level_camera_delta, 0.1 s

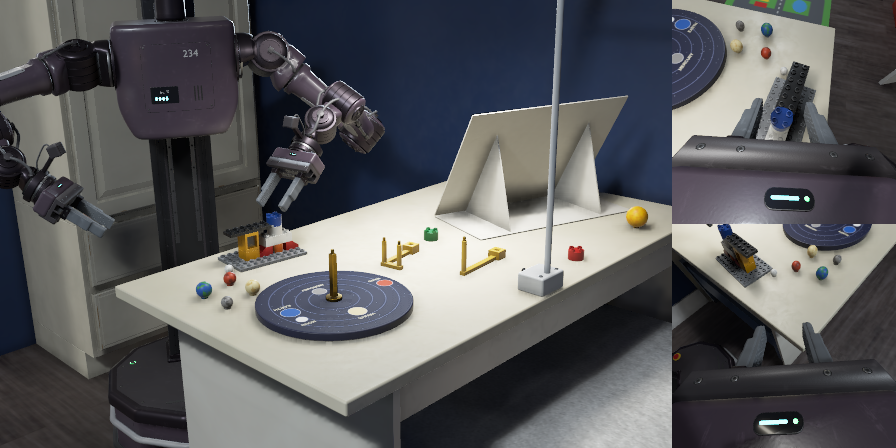R -463 493 1536, 82 58 -3, -3 0 -100, 45. L -144 492 1660, -48 64 -60, -78 -1 62, 51. Base. Camera 604, -1 31 95, 100 3 0

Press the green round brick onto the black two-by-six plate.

R500500500 L501476500499500499500 B500500500
